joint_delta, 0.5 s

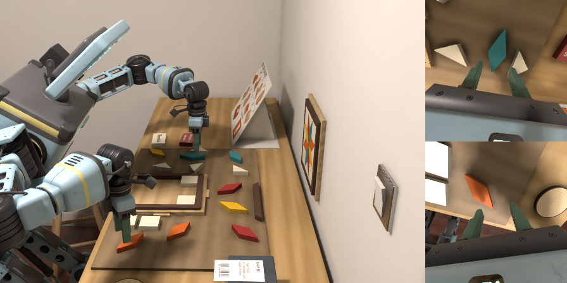R joints 138 80 -95 134 99 -95 26, 368 -343 899, 1 0 -100, 47 -88 0, 52. L joints 141 44 -109 95 -77 83 -137, 553 253 888, 0 0 -100, 9 100 0, 51. Torso joints 321. Base. Camera 594 -1408 1600, 1 92 -39, 100 -1 -1

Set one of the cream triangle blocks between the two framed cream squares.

L489557497472480509411500 B500500500
